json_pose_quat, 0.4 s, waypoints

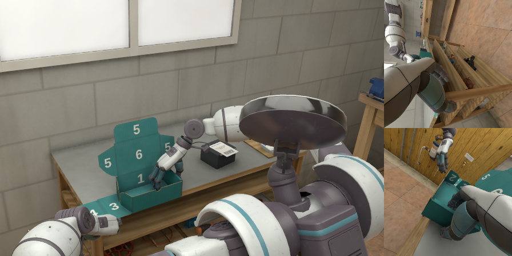R 749 -17 842, 5 4 -100, 1 100 4, 55, tips 21 20 153, 30 95 154, 6 95 155. L 634 323 819, 66 0 -75, 5 100 5, 64, tips 21 -16 154, 29 -101 155, 6 -100 155. Base. Camera -423 693 1784, 73 -51 -45, -55 -83 5
{"right": {"position": [0.749, -0.017, 0.842], "rotation": [0.027, 0.005, 0.999, 0.018], "gripper": 0.055, "thumb": [0.021, 0.020, 0.153], "index": [0.030, 0.095, 0.154], "middle": [0.006, 0.095, 0.155]}, "left": {"position": [0.634, 0.323, 0.819], "rotation": [0.351, 0.033, 0.936, 0.013], "gripper": 0.064, "thumb": [0.021, -0.016, 0.154], "index": [0.029, -0.101, 0.155], "middle": [0.006, -0.100, 0.155]}, "base": [0.000, 0.000, 0.000]}

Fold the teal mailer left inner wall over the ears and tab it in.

{"right": {"position": [0.749, -0.017, 0.829], "rotation": [0.027, 0.003, 1.000, 0.003], "gripper": 0.060, "index": [0.031, 0.105, 0.156], "middle": [0.005, 0.096, 0.155]}, "left": {"position": [0.668, 0.323, 0.796], "rotation": [0.420, 0.135, 0.895, 0.063], "gripper": 0.039, "thumb": [0.021, -0.029, 0.154], "index": [0.029, -0.088, 0.155], "middle": [0.006, -0.089, 0.155]}}
